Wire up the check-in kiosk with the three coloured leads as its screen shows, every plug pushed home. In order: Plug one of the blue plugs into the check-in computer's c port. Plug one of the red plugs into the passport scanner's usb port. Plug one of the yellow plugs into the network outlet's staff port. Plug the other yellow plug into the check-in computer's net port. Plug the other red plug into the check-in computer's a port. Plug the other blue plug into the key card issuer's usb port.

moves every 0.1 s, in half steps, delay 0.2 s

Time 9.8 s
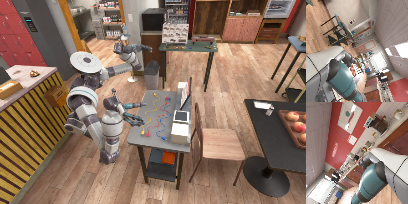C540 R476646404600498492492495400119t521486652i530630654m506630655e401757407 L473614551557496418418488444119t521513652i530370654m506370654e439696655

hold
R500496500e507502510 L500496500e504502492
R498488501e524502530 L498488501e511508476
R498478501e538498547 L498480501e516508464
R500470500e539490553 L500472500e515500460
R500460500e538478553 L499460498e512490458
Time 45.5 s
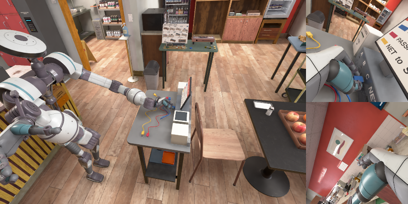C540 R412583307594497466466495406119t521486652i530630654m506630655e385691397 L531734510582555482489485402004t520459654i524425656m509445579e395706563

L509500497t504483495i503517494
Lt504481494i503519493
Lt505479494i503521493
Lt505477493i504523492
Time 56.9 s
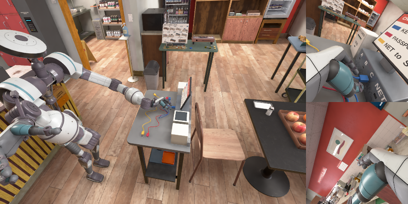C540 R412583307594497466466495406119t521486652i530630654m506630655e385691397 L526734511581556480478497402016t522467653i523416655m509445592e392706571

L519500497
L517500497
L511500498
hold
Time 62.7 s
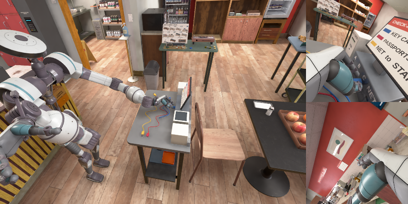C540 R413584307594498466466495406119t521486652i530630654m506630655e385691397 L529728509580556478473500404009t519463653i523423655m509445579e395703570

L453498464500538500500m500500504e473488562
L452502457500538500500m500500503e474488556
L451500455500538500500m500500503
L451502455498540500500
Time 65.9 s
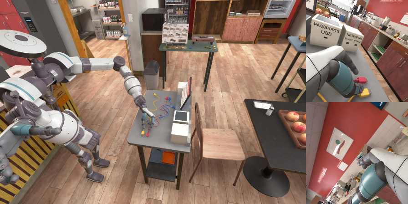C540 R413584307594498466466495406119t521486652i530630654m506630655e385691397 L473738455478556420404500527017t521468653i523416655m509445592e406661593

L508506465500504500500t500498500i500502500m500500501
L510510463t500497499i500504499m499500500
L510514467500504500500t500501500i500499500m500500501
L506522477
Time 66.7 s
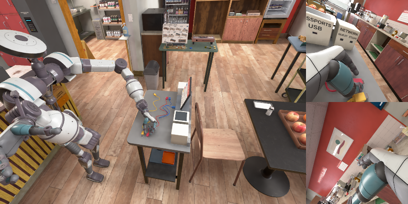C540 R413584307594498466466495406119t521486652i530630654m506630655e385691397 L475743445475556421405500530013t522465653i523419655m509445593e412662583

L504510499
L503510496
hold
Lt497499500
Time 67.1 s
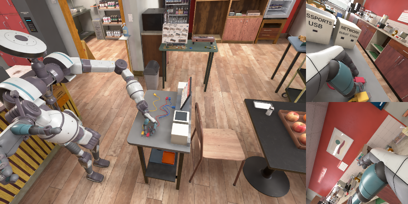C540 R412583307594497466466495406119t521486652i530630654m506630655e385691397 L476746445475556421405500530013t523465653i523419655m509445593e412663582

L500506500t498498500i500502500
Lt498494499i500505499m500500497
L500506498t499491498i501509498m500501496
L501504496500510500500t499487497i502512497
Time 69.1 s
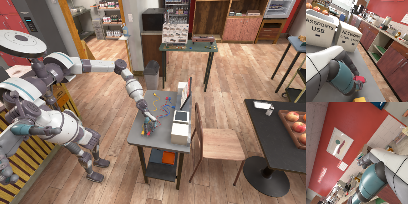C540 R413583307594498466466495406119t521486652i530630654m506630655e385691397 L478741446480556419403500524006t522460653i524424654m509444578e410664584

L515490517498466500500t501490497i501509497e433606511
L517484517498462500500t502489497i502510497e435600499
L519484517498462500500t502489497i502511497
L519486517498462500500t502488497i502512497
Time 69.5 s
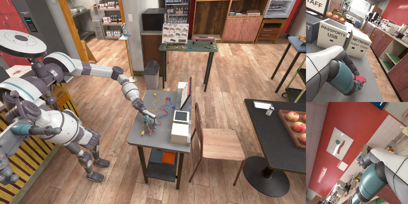C540 R413584307594498466466495406119t521486652i530630654m506630655e385691397 L482737449499556417400499501005t523459653i524424654m509444578e397684590

L518490515498462500500t501488497
L518490515498460500500
L520488514498460498500
L520490514498462498500
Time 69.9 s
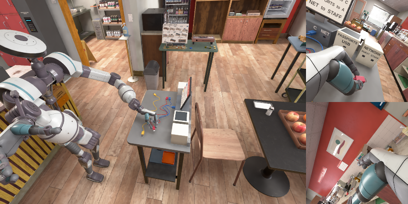C540 R413583307594498466466495406119t521486652i530630654m506630655e385691397 L487734454521555419404498474005t523459653i524424655m509444578e387700587

L520492512498462500500e489540456
L522492512500462500500e496534451
L523494510500462500500e497532445
L523494510500462500500e500530441
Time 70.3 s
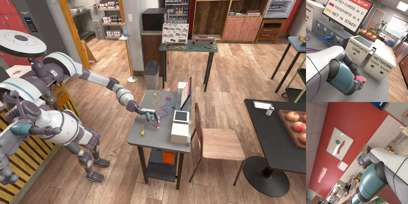C540 R412583307594497466466495406119t521486652i530630654m506630655e385691397 L492732458542555428414498448005t523459653i524424655m509444578e383710580

L521492510500462500500e504528440
L523494510500462500500e507524436
L523496508500462500500e509520433
L525492508500462498500e512514429
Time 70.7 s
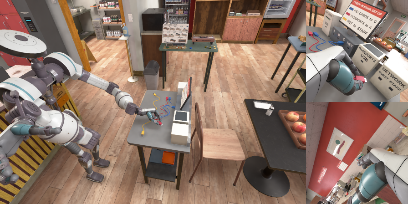C540 R413584307594498466466495406119t521486652i530630654m506630655e385691397 L498730462560555441431497427005t523459653i524424655m509444578e382716569

L525498508500460500500e514512427
L527498509500462500500e517506426
L527500507500462500500e519502426
L525500506500464500500t502488497
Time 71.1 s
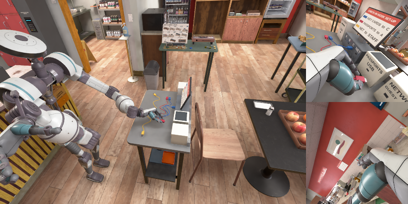C540 R413583307594498466466495406119t521486652i530630654m506630655e385691397 L504730467573555460454496411005t523459653i524424655m509444578e384719556

L523502506500466500500
L522502504500472498500
L522510504500480498500
L520514503500490500500t501491497i501510497
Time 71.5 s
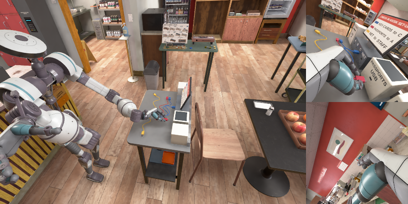C540 R413583307594497466466495406119t521486652i530630654m506630655e385691397 L510730470581555481480496402005t524459653i524424655m509444578e388719539

L514510502t501495498i500506498
Lt501496499i500504499
Lm500500501
hold
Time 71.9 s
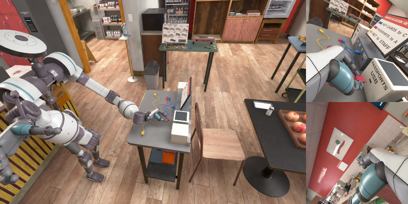C540 R413583307594498466466495406119t521486652i530630654m506630655e385691397 L513732471582555484484496401005t524460653i524424654m509444578e389718536

L500500498502498500500i500505499
L507502497504498499500
L515504492504498499500
L519504493504496499500t500494499i501506498
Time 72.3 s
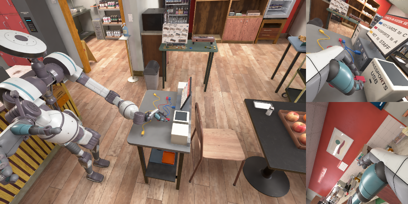C540 R412583307594497466466495406119t521486652i530630654m506630655e385691397 L513732471582555485485497401006t524460653i524424655m509444579e389718535

L519502495504496499500
L514504498e512488492
L512508502
L512506502
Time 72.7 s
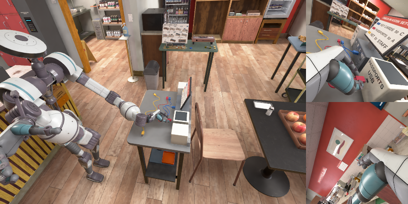C540 R413583307594498466466495406119t521486652i530630654m506630655e385691397 L517733470583555489487500401006t524460653i524424654m509444579e392717531

L510506502
L508502501
L506500499
hold
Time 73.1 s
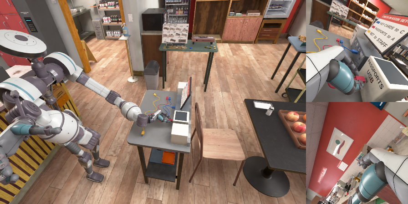C540 R413583307594498466466495406119t521486652i530630654m506630655e385691397 L519734470583555489487500401006t524460653i524424654m509444579e393715530

Lt501492498i501507498
Lt501493498
Lt501492498i501508498
Lt501489497i501511497
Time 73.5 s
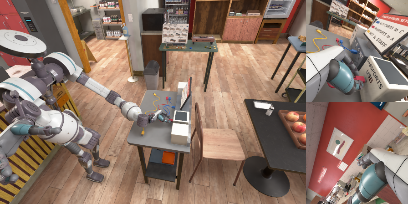C540 R412583307594497466466495406119t521486652i530630654m506630655e385691397 L520734470583554489487500401005t524460653i524424654m509444579e393715530

L506502499498498502500t501484495i502516495
L511502498496496501500t502482494i503518494
L513502496494496501500t502481494i503519494m500500499
L515504496491498503500
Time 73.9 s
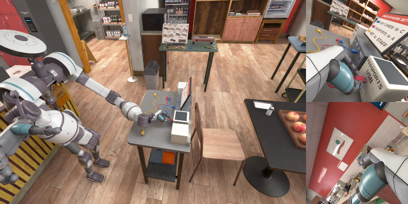C540 R412583307594497466466495406119t521486652i530630654m506630655e385691397 L520734470583555489488499401004t524459653i524425654m509444579e393715529

L517502497489498502500
L514502498492498501500t503482494
L511506498496498501500
hold
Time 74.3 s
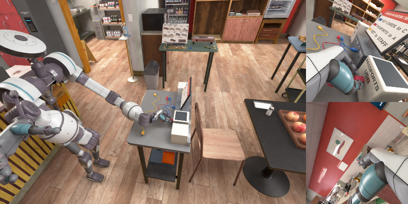C540 R412583307594497466466495406119t521486652i530630654m506630655e385691397 L522734469583555487490493401004t522459653i524424655m509444578e394714527

hold
hold
L515504496504500499500
L517504495508500499500
L520502491509500497500t506482494
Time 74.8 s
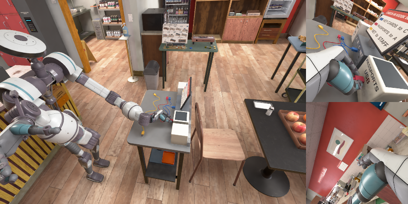C540 R412583307594497466466495406119t521486652i530630654m506630655e385691397 L522734469582555487490492401004t522458653i524424655m509444578e394714526

L518502491509500497500
hold
L509504495
L504504499500502500500t505484495
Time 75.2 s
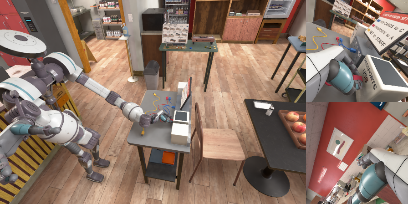C540 R412583307594497466466495406119t521486652i530630654m506630655e385691397 L524734469583555491491498400003t522458652i524424655m509444578e395713524

L502502500
L500500500500504500500
L500500500
L500500500
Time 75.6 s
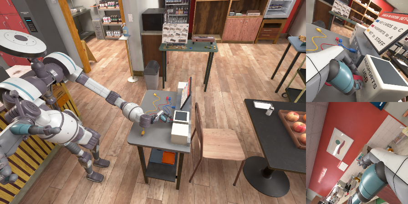C540 R412583307594497466466495406119t521486652i530630654m506630655e385691397 L524734469583555491490499401003t523458652i524424655m509444578e395713525

hold
hold
hold
L502500498
L506500499
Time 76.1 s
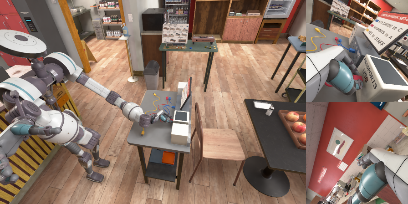C540 R413583307594498466466495406119t521486652i530630654m506630655e385691397 L524734469583555490489499401004t523458653i524424655m509444578e395713526

hold
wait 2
L502500500t504487497i502515495
L500500500t502496499i501505499
Lt500501500i500499500
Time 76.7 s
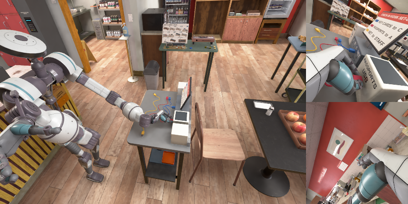C540 R412583307594497466466495406119t521486652i530630654m506630655e385691397 L524734469583555490489499401004t523458653i524424655m509444578e395713526

L500494500
L498482502i500499500e507494509
L491470503500502500500t500501500
L481470503500512500500t500503500i499498500
L469480503502522500500t499507500i499494499m500500502
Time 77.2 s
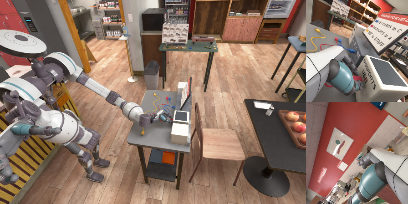C540 R413584307594498466466495406119t521486652i530630654m506630655e385691397 L524733469583555490489499401007t523460653i523422655m509444578e395713526

L459488503500530500500t499507500m500502509
L453492500500536500500m500501506e471518590
L451498500500538500500m499500507e470512596
L449500500500540500500m500500503e470508596
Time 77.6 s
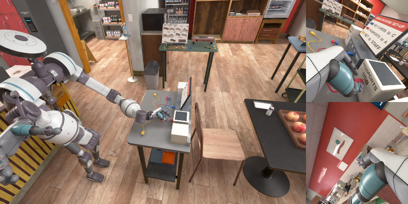C540 R413584307594498466466495406119t521486652i530630654m506630655e385691397 L518728469581555479475499403014t522465653i523417654m509445581e392716537

L448502497500540500500m500500503e468504594
L448502497500540500500m500500503e470496592
L450504496500540500500e473490589
L450508498500542500500m500500503e473484587
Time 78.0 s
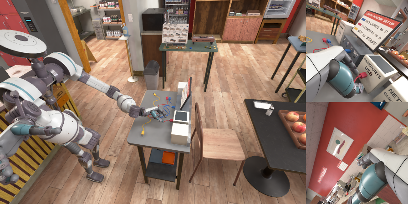C540 R413584307594498466466495406119t521486652i530630654m506630655e385691397 L506728468572555458449500414016t522467653i523416654m509446588e386718557

L450510498500540502500m500500503e475480585
L450506496498540500500e480472582
L450510494498540502500
L450510496500540502500
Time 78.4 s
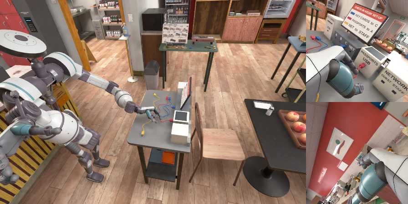C540 R413583307594497466466495406119t521486652i530630654m506630655e385691397 L495728466557555440427500431016t522468653i523416654m509446591e381715574

L452508496500542500500
L454512494500542500500
L456512495500540502500e504448560
L456512495500540502500e511442555
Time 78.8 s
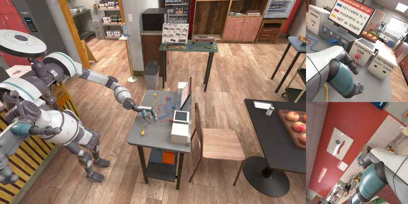C540 R413583307594497466466495406119t521486652i530630654m506630655e385691397 L483730464538555426411500455016t522468653i523416654m509446592e377708589

L459512493500540502500e514440547
L461514493500540500500e522438540
L465514494500540500500
L466518494500540502500
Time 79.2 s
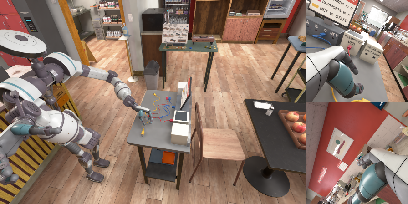C540 R413583307594498466466495406119t521486652i530630654m506630655e385691397 L472733462515556419402500482016t522468653i523416654m509446592e378698600

L474514496500536502500
L482514497500532502500
L490514498500526502500
L500510500500520500500
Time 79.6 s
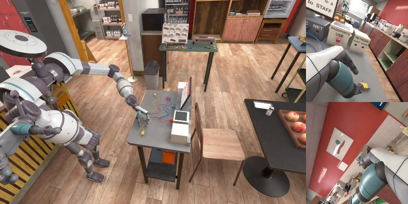C540 R412583307594497466466495406119t521486652i530630654m506630655e386691397 L464736460493556417400500509016t522468653i523416654m509446592e385684605

L504506503
hold
hold
hold
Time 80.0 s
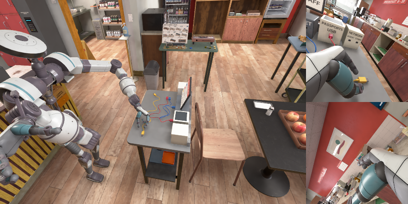C540 R413583307594498466466495406119t521486652i530630654m506630655e386691397 L462738460482556419403501523016t522468653i523416654m509446592e393672604

L505502485
L509506469500502500500
L511510457500504500500
L513516458500506500500
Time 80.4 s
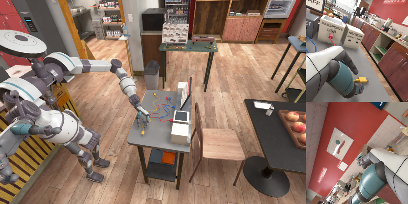C540 R412583307594497466466495406119t521486652i530630654m506630655e385691397 L463738459481556419403500523016t522468653i523416654m509446592e394672603

L510524467
L507528483
L501528494
L500520500
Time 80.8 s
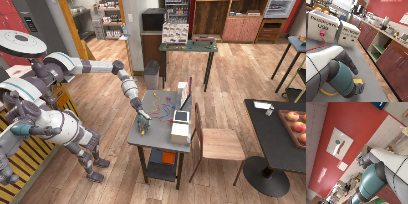C540 R413584306594498466466495406119t521486652i530630654m506630655e386691397 L465742451478555420403500526016t522468653i523416654m509446592e400673596

hold
hold
L500504500502500500500t498499500i500502500
Lt499494499i501506499m500500497
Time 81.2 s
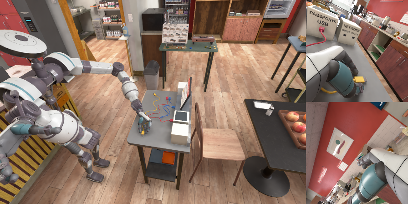C540 R412583307594497466466495406119t521486652i530630654m506630655e385691397 L465746450479555420403500526016t523467653i523416654m509446592e400675594

Lt499490498i501510498m500501496
L500504500t499489498i501510498
Lt499490498i501508498m500500496
L502500500t498491498i501507498m500500496
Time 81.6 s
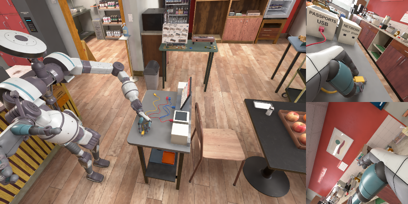C540 R413584307594498466466495406119t521486652i530630654m506630655e385691397 L465746450478556420403500526010t524463652i524421654m509446590e400675594

Li501508498m500500496
Lm500500496
L500500500t499493498m500500496
Lt499491498i501509498m500500496
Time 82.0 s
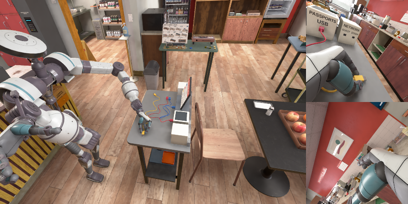C540 R413583307594498466466495406119t521486652i530630654m506630655e385691397 L465746450478556420403500526004t524459652i524424653m509446585e400675594

Lt499493499i501506499m500499497
Lt499497500i500503500m500499498
Lt499499500i500502500m500498498
L500500498m500499499
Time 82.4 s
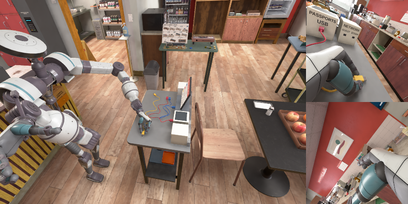C540 R413583307594497466466495406119t521486652i530630654m506630655e386691397 L465746450478556420403500526004t523459652i524423654m509446580e400675594

L503488496500494500500t499496499i501506499
L505476495500486500500t499496499i501505499
L507472493498478500500e450572506
L512472492498470500500t501494499i501506499e442588496
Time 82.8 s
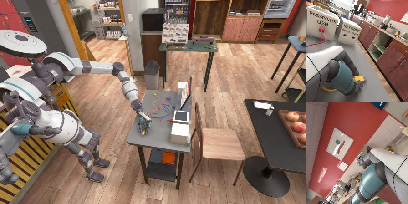C540 R413583307594498466466495406119t521486652i530630654m506630655e385691397 L465745450480556420403500524006t523460653i524423654m509444579e399677594

L516474491498464500500t501493498i501508498e440598482
L518480489500460500500t501491498i501509497
L523482486498460500500t501490498i501510497
L523482484498460500500t502489497i502511496
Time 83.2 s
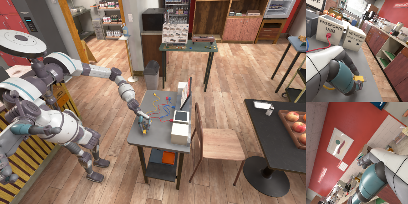C540 R412583307594497466466495406119t521486652i530630654m506630655e385691397 L468739448495556417400499505005t522459653i524424655m509444579e389693594

L521484483498462500500t502488497i502512497
L521484483498462500500t502487496i502513496
L521486481500460498500e482558426
L522488479500460498500e489552421
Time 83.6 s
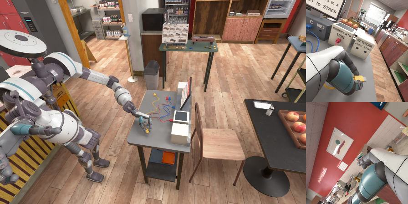C540 R413583307594498466466495406119t521486652i530630654m506630655e385691397 L474735446518555418403498478004t523459653i524424654m509444579e380709584

L524488478500460500500e492546415
L524492478500462500500e495542410
L524488478498462500500e498534406
L524492478498460500500e500528405
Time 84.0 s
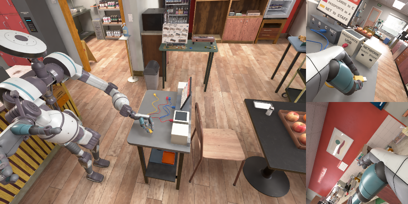C540 R413584307594498466466495406119t521486652i530630654m506630655e385691397 L480733443539555426412498452004t523459653i524424654m509444579e378720569

L526490476500460500500
L526492476500462500500
L526494476500462500500
L529494474500462500500e524492405
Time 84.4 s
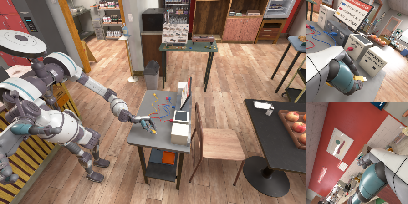C540 R412583307594497466466495406119t521486652i530630654m506630655e385691397 L486731440558555439429497430004t523459653i524424654m509444579e378726550

L529494474500462500500e532480406
L531494475502462498500e527478401
L529498474502462500500e520480396
L527500474500462500500e517476397
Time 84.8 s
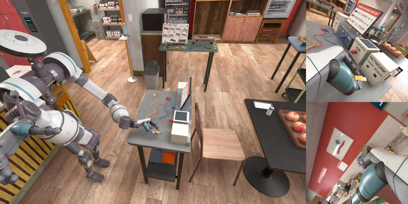C540 R412583307594497466466495406119t521486652i530630654m506630655e385691397 L493729436572554456450496413004t523459653i524424654m509444579e381725530

L526500478500466500500t503488497
L526502480500472500500
L523510484500480500500
L520514487500488500500t502490497i501510497e520474467
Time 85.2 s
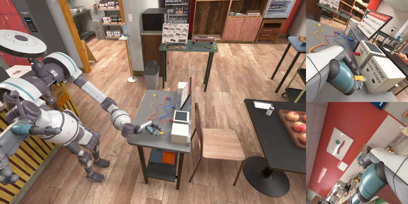C540 R413583307594497466466495406119t521486652i530630654m506630655e385691397 L500730432581555479477496403004t523459653i524424654m509444579e386719506

L513512494t501491498i501509498e518482491
Lt502490497i502510497
Lt501491497i501509497
Lt501496499i500505498
